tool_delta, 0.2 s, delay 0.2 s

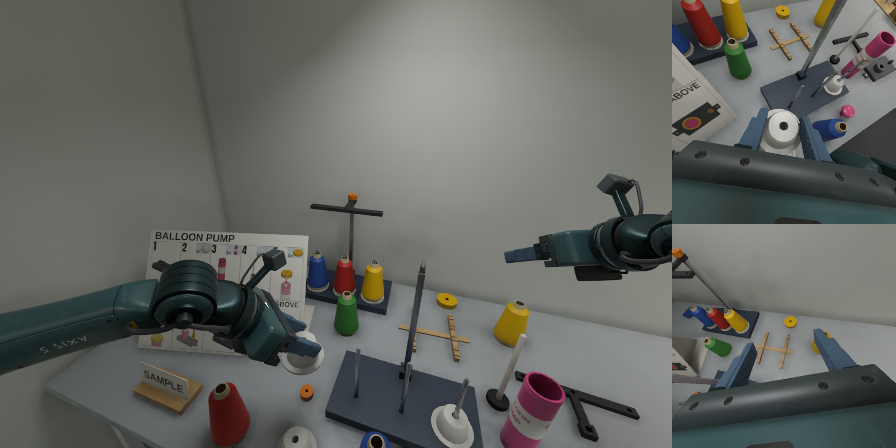R 358 242 397, -7 61 79, 100 0 8, 80. L -52 350 313, 58 74 35, 53 -1 -84, 44. Base. Head -5 24. Camera 558, 0 41 91, 100 0 0

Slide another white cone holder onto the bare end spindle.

R500500500 L520527511492506510490 B500500500
